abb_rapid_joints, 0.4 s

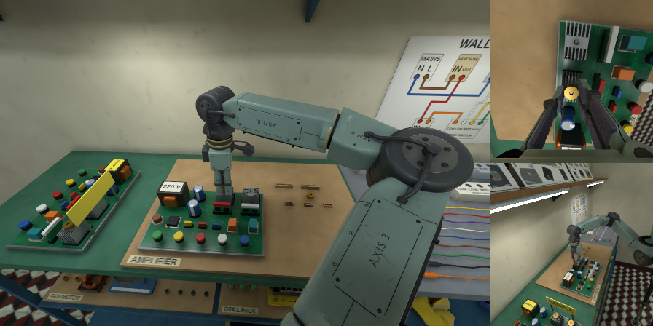R joints 47 112 -81 110 -67 90 149, 660 95 89, 0 0 -100, -99 -10 0, 23. Torso joints 582. Base. Head 4 38. Camera 242 6 504, 79 5 -62, 7 -100 0
MoveAbsJ [46.6,111.9,-81.3,110.1,-66.6,90.3,149.2], vmax, fine, tool0;
g_MoveTo 22.9;
Set_torso [581.5];
Set_base [0.0,0.0,0.0];
Set_head [3.9,38.0];

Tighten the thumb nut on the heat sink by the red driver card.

MoveAbsJ [46.5,112.0,-81.3,110.1,-66.5,90.2,150.0], vmax, fine, tool0;
g_MoveTo 37.7;
Set_base [0.1,0.0,0.0];
